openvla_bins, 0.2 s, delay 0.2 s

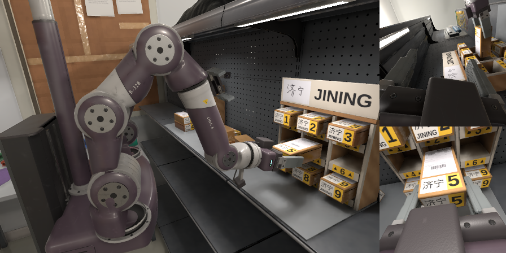R 275 83 618, 89 7 44, 41 26 -87, 73. L 127 -144 774, 35 32 -88, 40 80 45, 91. Base. Camera 423, -6 -95 -31

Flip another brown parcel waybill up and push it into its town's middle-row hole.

145 125 135 128 128 128 187 128 128 128 128 128 128 246 128 128 128
